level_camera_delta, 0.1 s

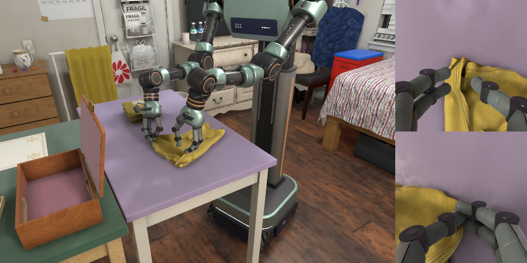R -191 530 969, 1 90 -43, -78 28 55, 0, tips 0 -2 141, 12 2 143, -12 6 145. L -61 484 830, -28 96 -4, -79 -21 58, 25, tips 0 21 145, 12 -21 146, -12 -20 146. Base. Camera 563, -1 46 89, 100 3 0

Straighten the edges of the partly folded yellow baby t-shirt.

R500500500t500517490i500488493m500482491 L495507497498500502495t500498500i500503500m500502500 B500500500
